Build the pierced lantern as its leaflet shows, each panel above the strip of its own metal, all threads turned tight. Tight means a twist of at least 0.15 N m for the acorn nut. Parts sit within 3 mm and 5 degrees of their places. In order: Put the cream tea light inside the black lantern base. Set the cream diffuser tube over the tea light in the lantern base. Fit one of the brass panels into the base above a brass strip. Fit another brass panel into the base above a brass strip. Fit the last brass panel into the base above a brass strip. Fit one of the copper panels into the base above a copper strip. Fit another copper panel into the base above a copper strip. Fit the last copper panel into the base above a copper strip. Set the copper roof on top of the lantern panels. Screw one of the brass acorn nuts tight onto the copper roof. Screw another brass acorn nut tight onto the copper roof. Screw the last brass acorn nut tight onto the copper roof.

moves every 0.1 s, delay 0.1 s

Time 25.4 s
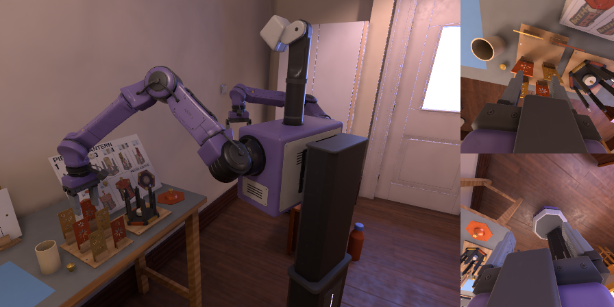C520 R508593557500600500598500519094e591551562 L377621433497600502544499590054e448521436

L460505445499497499500
L465515452499497499500
L473524463499497499500
L483528477499498499500
L491525489
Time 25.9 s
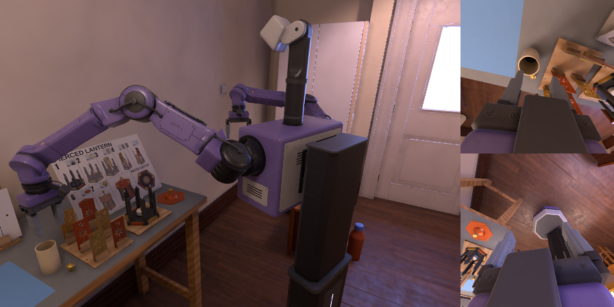C520 R508593557500600500598500519094e591551562 L360625408500600501540499592054e434533422

L497516497499499500500
hold
L501502501
hold
hold
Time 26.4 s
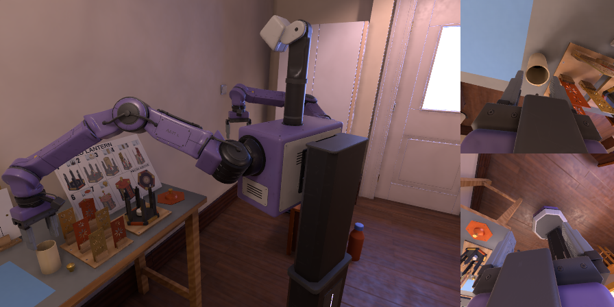C520 R508593557500600500598500519094e590551562 L358632405500600500538500592054e431539420

hold
hold
L500500500500500500512
hold
L500500500
hold
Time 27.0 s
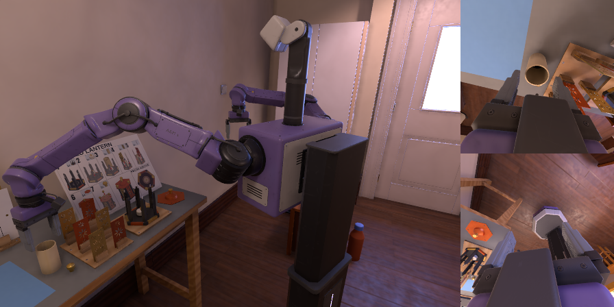C520 R508593557500600500598500519094e590551562 L358632405500600500538500592066e431539420

hold
L500508500
L501518499500501501500
L501525499
L500524499e495513503
L500516500
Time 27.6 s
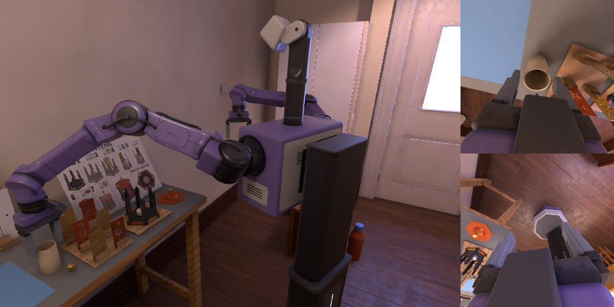C520 R508593557500600500598500519094e590551562 L358638405500600500539500592066e430541420

L500508500
hold
hold
hold
L500500500
L500500500500500500478
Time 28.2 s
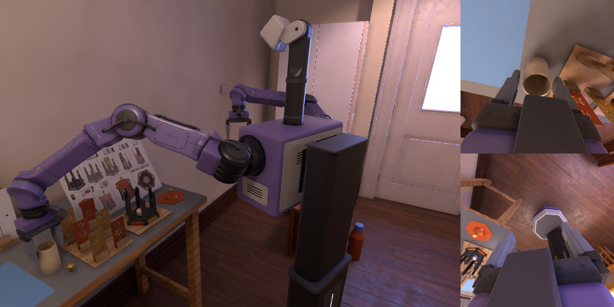C520 R508593557500600500598500519094e590551562 L358641405500600500539500592066e429544421

hold
hold
hold
L500496500
L500485500500500500504
L500470500500501500500
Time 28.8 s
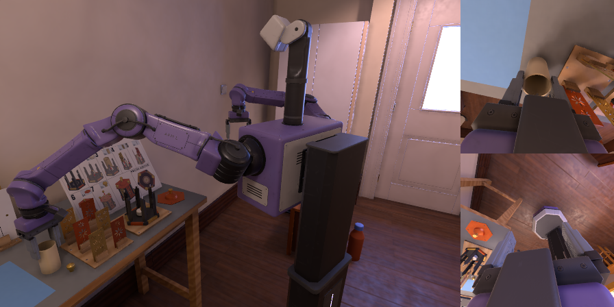C520 R508593557500600500598500519094e590551562 L358640405500600500539500592051e429543421

L501453500
L503441502500502500500
L505435507500503500500
L511437514500503499500
L519443525500503499500e527465515
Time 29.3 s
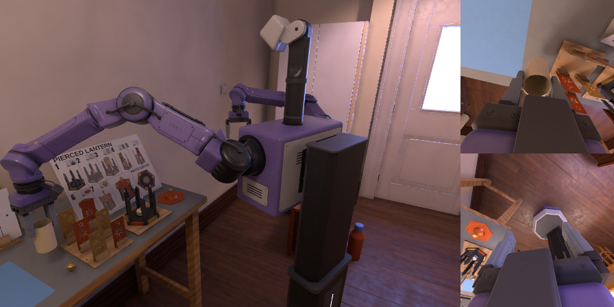C520 R508593557500600500598500519094e590551562 L358622406499600500541500591051e434532421

L527453535500503499500
L534467545500503499500
L539479551500503499500
L542489554
L542494555500503499500
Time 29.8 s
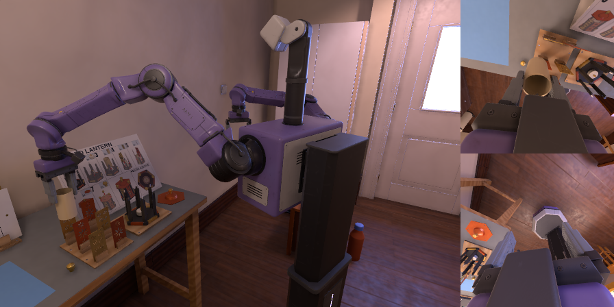C520 R508593558500600500598500519094e590551562 L371603423499600500545500589051e447518429

L542497555e537486530
L542497556500503499500
L543497557
L543498557500503499500
L543501556500503499500
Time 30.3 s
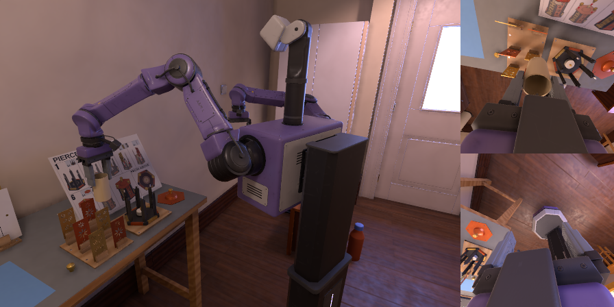C520 R508593557500600500598500519094e590551562 L388601447499600500548500588051e463512442

L541507554500503499500e532500522
L539518551500503499500e526505524
L534532545501503499500
L527547535501503499500
L518556523501503500500
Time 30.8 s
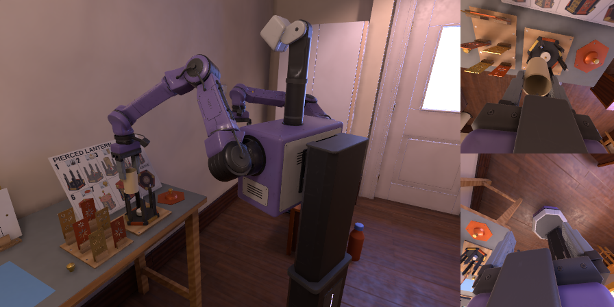C520 R508593558500600500598500519094e590551562 L403608469500600500552500585051e475512452

L509559512
L504555505500502500500e483522516
L501545501500501500500
L501532500
L500517500
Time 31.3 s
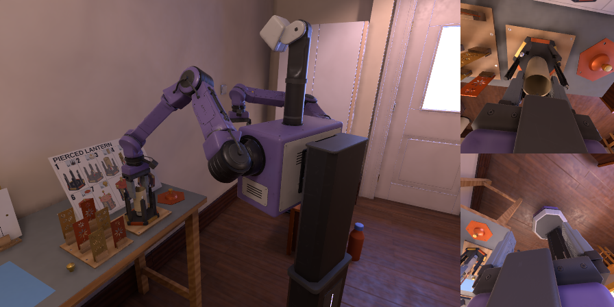C520 R508593557500600500598500519094e590551562 L407630474501600500554500584051e469520459

L501508500
hold
hold
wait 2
L500500499
L500502499
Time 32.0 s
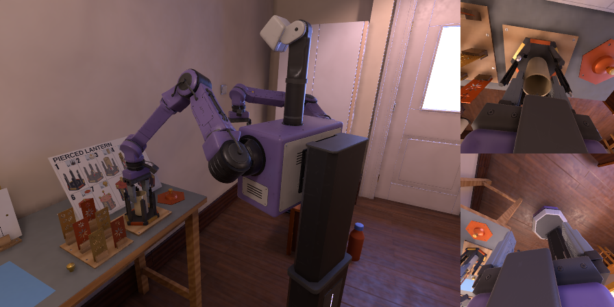C520 R508593558500600500598500519094e590551562 L407633474500600500554500584051e468522460

L500504499500500501500
L500506499
L500507500
L500507500
L500505500
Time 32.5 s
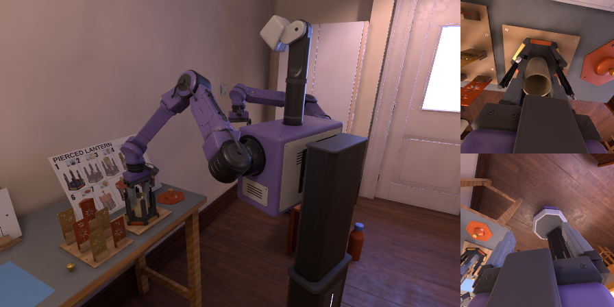C520 R508593557500600500598500519094e590551562 L407635474499600500554500584051e467523460

hold
L500500500
hold
hold
hold
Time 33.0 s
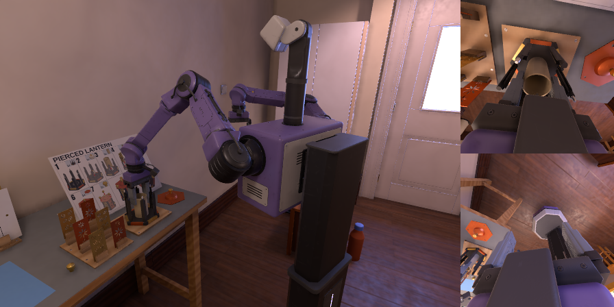C520 R508593557500600500598500519094e590551562 L407636474500600500554500584051e467523460

hold
hold
L500500500500500500510
L500500500500500500509
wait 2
L500493500
L500482500
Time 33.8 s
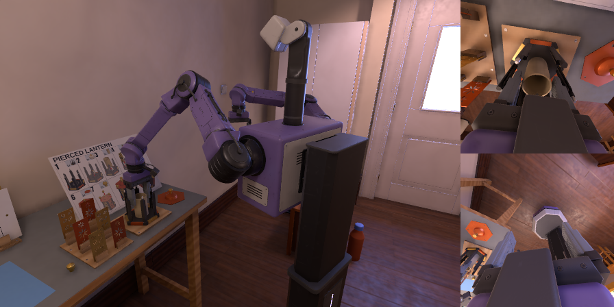C520 R508593557500600500598500519094e590551562 L407636474499600500554500584060e467523460

L498470497500498500500
L496463493500495500500
L493466489500489500500
L491477488500483499500
L490488487500478499500
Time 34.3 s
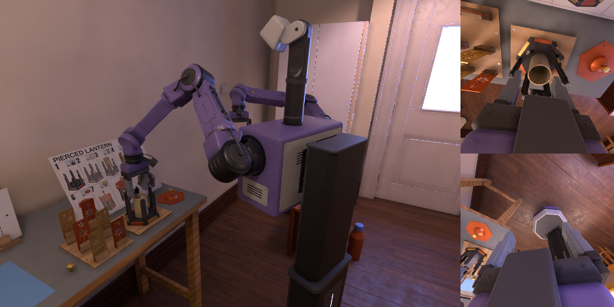C520 R508593557500600500598500519094e590551562 L406625472499600500550500587060e471518457

L490496486500476499500
L489499485500475500500e497504503
L489500483500475500500
L489499483500476500500
L488500483500476500500
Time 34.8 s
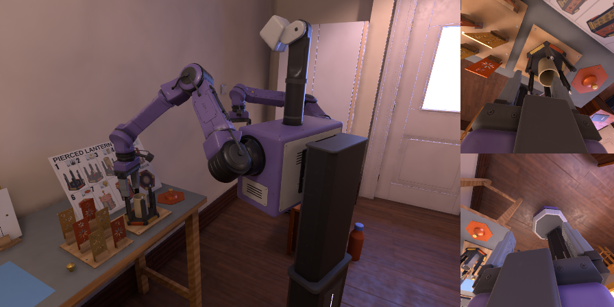C520 R508593557500600500598500519094e590551562 L402622466500600500521500598060e470518457

L488500483500476500500
L488501483500475500500
L488500483500475500500
L488500483500476500500
L488500483500476500500
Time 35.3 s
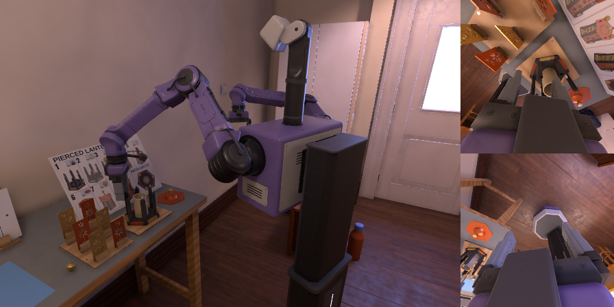C520 R508593557500600500598500519094e590551562 L396622458500600500481500598060e466520456

L488500483500476500500e493506502
L488500483500475500500
L488501483499475500500
L488501483500475501500
L488500483500476501500
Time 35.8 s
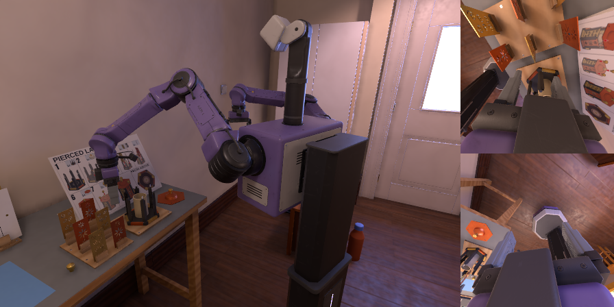C520 R508593557500600500598500519094e590551562 L391622451500600500447500585060e462522456

L489500483500476500500
L489500483500476500500
L489505484500477500500
L490511486500480500500
L493519490500486500500
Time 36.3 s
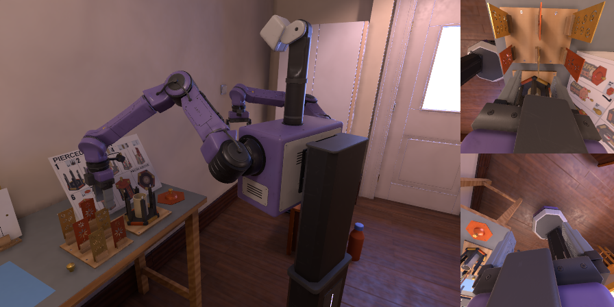C520 R508593557500600500598500519094e590551562 L387622444500600500423500563060e458524455

L496524495e490514504
L499522498
L500515500
hold
hold
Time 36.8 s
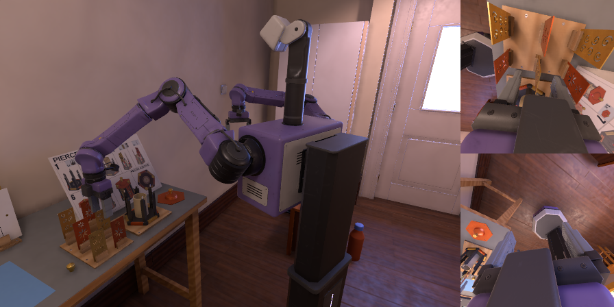C520 R508593557500600500598500519094e590551562 L385631441500600500414500550060e453529455

hold
L500500499500500500460
L500500500500500500460
L500500500500500500460
L500500500500500500476
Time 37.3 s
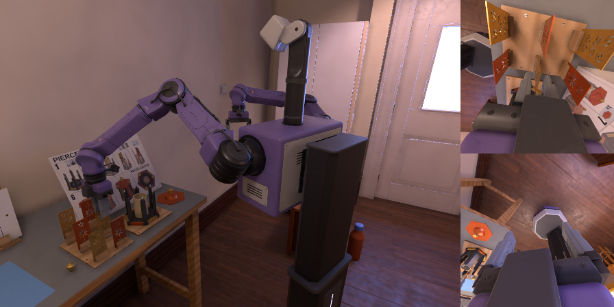C520 R508593557500600500598500519094e590551562 L385631441500600500414500550015e453529455

hold
hold
L500498500
L500488500
L500475500500501500500
L502460502500508501500
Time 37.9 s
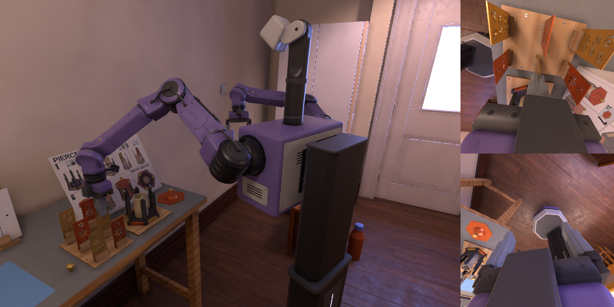C520 R508593557500600500598500519094e590551562 L385630441500600500414500550001e453529455

L503451506500516501500
L506449512500522500500
L509452518500524500500e524481498
L513460525500524500500
L516468533500524500500
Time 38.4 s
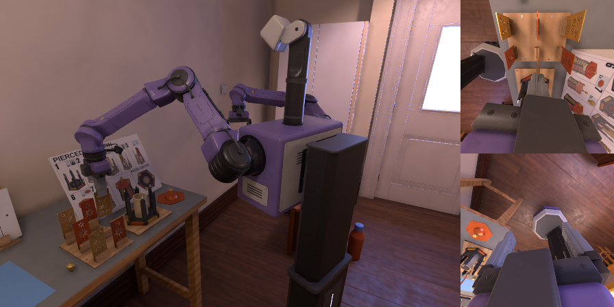C520 R508593557500600500598500519094e590551562 L387612444500600500427500568001e462520453

L521476541500524500500
L524483547499525500500
L527489552500525500500
L529493556500525499500e517491498
L529494558500524499500e513490494
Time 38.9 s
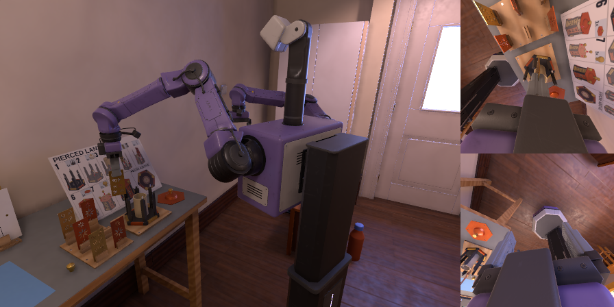C520 R508593557500600500598500519094e590551562 L395601462499600500456500590001e473516456

L529495557500524499500e508491493
L525502548500523500500e503496496
L519510538501521500500
L512518524501517500500
L506520512501512500500
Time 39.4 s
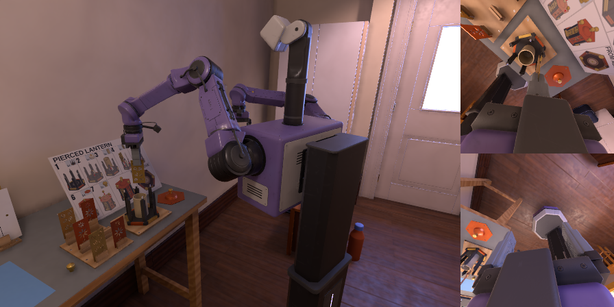C520 R508593557500600500598500519094e590551562 L406601484499600499489500599001e477513454

L502516504
L500509501500503500500
L500503500
hold
hold
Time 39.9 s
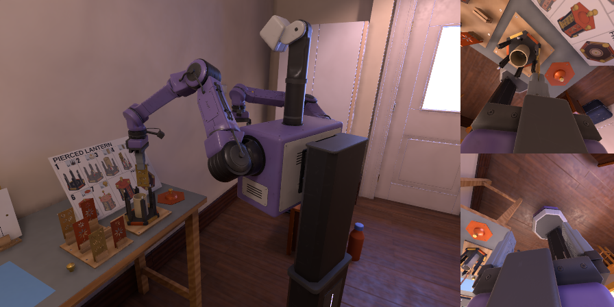C520 R508593557500600500598500519094e590551562 L407607488499600500500500600001e475515456

L500501497
L500502495500499499500
L500505495
L500509497
L500519499
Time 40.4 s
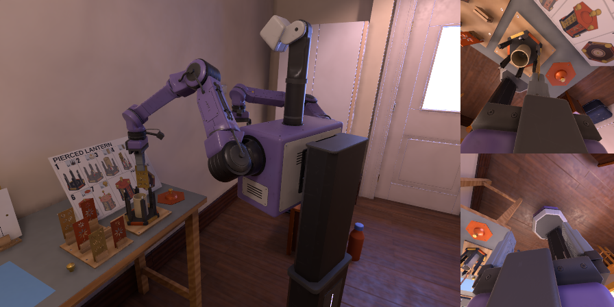C520 R508593557500600500598500519094e590551562 L407608486500600500500500600001e475515455

L500530500
L501541500
L501546499
L500543499
L500536500
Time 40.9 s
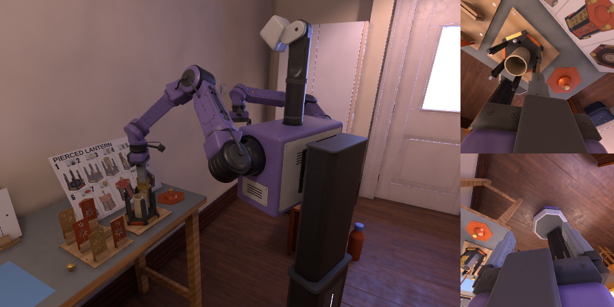C520 R508593558500600500598500519094e590551562 L407623486500600500500500600001e471519458

L500525500
L500516500
L500508500
hold
hold
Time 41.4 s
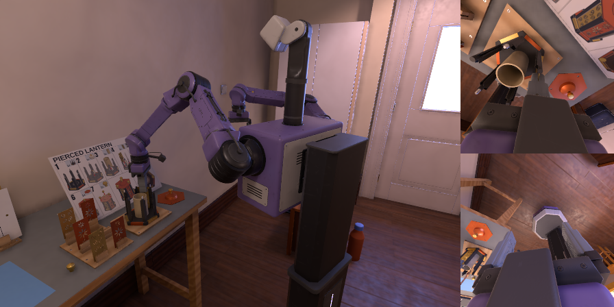C520 R508593557500600500598500519094e590551562 L407632486500600500500500600001e467524461

hold
L500501500500500500515
hold
hold
hold
